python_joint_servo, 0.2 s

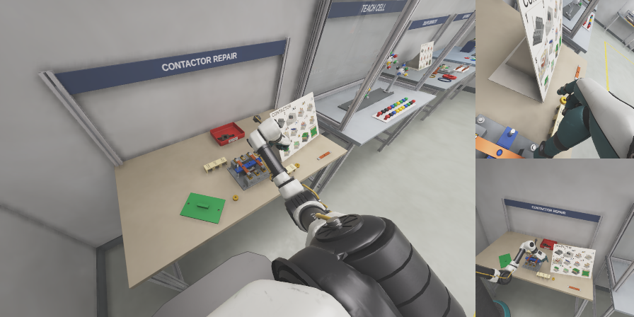R joints 22 29 86 -8 -97 80, 473 -519 154, 12 1 -99, 4 -100 0, 72, tips 15 -12 123, 16 106 124, 6 43 75, -10 40 66, -21 39 59. Torso joints 455. Base. Head -31 46. Camera 61 -45 709, 59 -36 -72, -52 -85 0
arm.servo_j([0.387, 0.506, 1.504, -0.144, -1.690, 1.389])
arm.gripper.move(0.072)
arm.move_thumb(0.015, -0.012, 0.123)
arm.move_index(0.016, 0.106, 0.124)
arm.move_middle(0.006, 0.043, 0.075)
arm.move_ring(-0.010, 0.040, 0.066)
arm.move_little(-0.021, 0.039, 0.059)
torso.move(0.455)
base.move(0.000, 0.000, 0.000)
head.move(-0.550, 0.801)

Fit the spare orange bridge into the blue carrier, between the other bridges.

arm.servo_j([0.386, 0.506, 1.503, -0.142, -1.689, 1.390])
arm.move_index(0.015, 0.106, 0.124)
arm.move_middle(0.007, 0.043, 0.075)
base.move(-0.007, -0.036, -0.001)
